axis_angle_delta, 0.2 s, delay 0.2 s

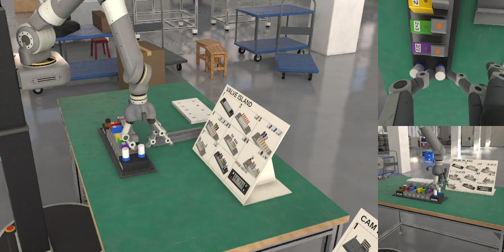R 311 -453 92, 0 1 -100, 100 -9 0, 29, tips 0 -28 176, 30 109 169, 0 24 178, -30 107 171. Base. Camera -181 -1741 809, 43 80 -42, 88 -47 0

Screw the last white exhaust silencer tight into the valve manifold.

position: 0.0 0.1 0.0; rotation: 0.00 0.00 1.00 48.3; gripper: 2.3; thumb: 0.0 0.3 0.0; index: 0.0 1.5 -1.2; middle: 0.0 -0.2 0.0; ring: 0.0 1.7 -1.4
base: 0.0 0.0 0.0
